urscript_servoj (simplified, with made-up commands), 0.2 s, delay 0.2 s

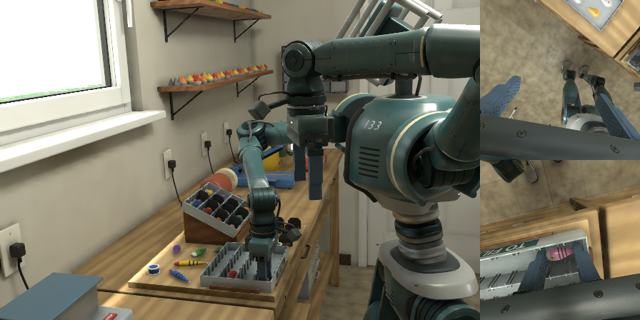R joints 85 24 -112 112 -104 70 113, 354 -57 37, 0 0 -100, 37 93 0, 37. L joints -5 127 31 122 -46 88 -137, 314 274 375, 0 0 -100, 0 -100 0, 110. Torso joints 490. Base. Camera 489 1078 603, -7 -97 -22, -100 9 -5
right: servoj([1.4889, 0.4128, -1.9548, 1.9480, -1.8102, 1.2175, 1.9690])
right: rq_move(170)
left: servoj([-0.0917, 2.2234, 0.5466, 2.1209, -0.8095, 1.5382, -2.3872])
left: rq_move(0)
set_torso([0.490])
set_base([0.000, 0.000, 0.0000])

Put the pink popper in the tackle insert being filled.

right: servoj([1.4890, 0.4158, -1.9555, 1.9518, -1.8118, 1.2175, 1.9701])
right: rq_move(135)
